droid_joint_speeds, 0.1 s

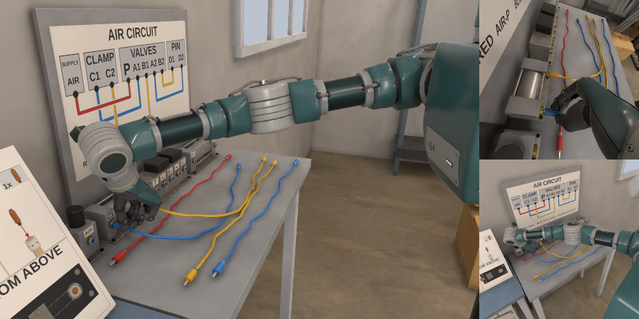R joints 79 -4 -83 38 54 -107 166, 671 -21 49, 34 0 -94, -48 -86 -18, 2, tips 6 38 123, 24 53 126, 6 57 126, -10 41 62, -22 40 56. Torso joints 719. Base. Camera 356 611 454, 12 -92 -37, -99 -12 0

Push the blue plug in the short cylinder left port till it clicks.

[0.01, 0.00, 0.00, -0.01, 0.00, 0.00, -0.01, 1.00, -0.001, 0.011, -0.006, 0.000, 0.000, 0.000, 0.000, 0.000, 0.000, 0.000, 0.000, 0.000, 0.000, 0.000, 0.000, 0.000, 0.000, 0.000, 0.00]
